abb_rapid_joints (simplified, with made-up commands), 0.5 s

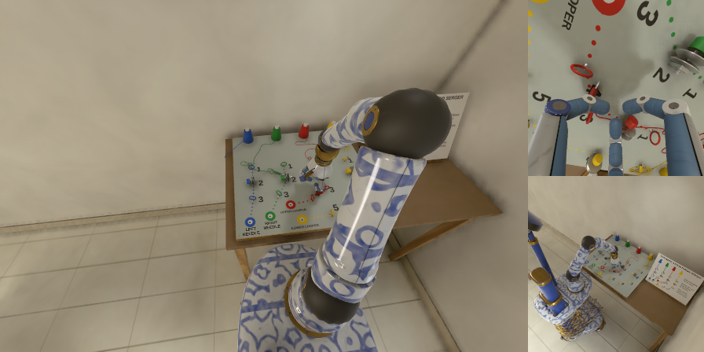R joints 28 23 14 118 -10 34 -8, 465 -121 820, 11 -4 -99, 99 2 10, 21, tips 0 -18 133, 16 9 132, -17 9 132. Torso joints 438. Base. Head -6 51. Camera 15 142 1456, 62 -7 -78, -11 -99 0
MoveAbsJ [28.3,22.6,13.9,118.4,-10.4,33.5,-8.5], v10, fine, tool0;
g_MoveTo 21.4;
Set_thumb [0.0,-18.2,132.6];
Set_index [16.4,9.3,132.2];
Set_middle [-16.6,9.0,132.2];
Set_torso [437.6];
Set_base [0.0,0.0,0.0];
Set_head [-6.5,51.4];

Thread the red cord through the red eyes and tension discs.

MoveAbsJ [28.4,22.5,15.2,119.0,-17.0,36.3,-19.5], v40, fine, tool0;
g_MoveTo 15.5;
Set_thumb [0.0,-15.7,132.5];
Set_index [13.7,8.0,132.3];
Set_middle [-14.0,7.8,132.4];
Set_base [0.1,0.0,0.0];
Set_head [-6.4,51.4];
